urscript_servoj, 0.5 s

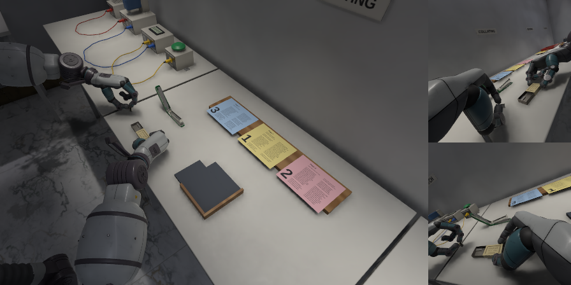R joints 26 17 -49 108 6 -36 82, 542 200 799, 6 84 -55, 100 -7 -1, 15, tips 22 34 153, 23 83 155, 9 54 85. L joints 9 63 -14 100 127 -30 -64, 570 371 815, 20 -47 -86, -76 48 -44, 0, tips 24 -44 134, 27 -68 136, 9 -54 87. Torso joints 513. Base. Camera 366 -424 1453, 41 53 -75, 79 -61 0
servoj([0.4578, 0.3053, -0.8555, 1.8804, 0.0993, -0.6309, 1.4347]) # right
rq_move(224) # right
set_thumb([0.022, 0.034, 0.153]) # right
set_index([0.023, 0.083, 0.155]) # right
set_middle([0.009, 0.054, 0.085]) # right
servoj([0.1509, 1.0937, -0.2418, 1.7456, 2.2229, -0.5288, -1.1229]) # left
rq_move(255) # left
set_thumb([0.024, -0.044, 0.134]) # left
set_index([0.027, -0.068, 0.136]) # left
set_middle([0.009, -0.054, 0.087]) # left
set_torso([0.513])
set_base([0.000, 0.000, 0.0000])

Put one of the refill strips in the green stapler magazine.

servoj([0.4575, 0.3047, -0.8553, 1.8803, 0.0983, -0.6316, 1.4348]) # right
rq_move(255) # right
set_thumb([0.022, 0.037, 0.153]) # right
set_index([0.023, 0.081, 0.154]) # right
set_middle([0.009, 0.055, 0.085]) # right
servoj([0.1331, 0.9840, -0.1159, 1.7207, 2.1962, -0.7207, -1.4897]) # left
set_thumb([0.024, -0.046, 0.133]) # left
set_index([0.028, -0.066, 0.134]) # left
set_base([0.000, 0.000, -0.0002])
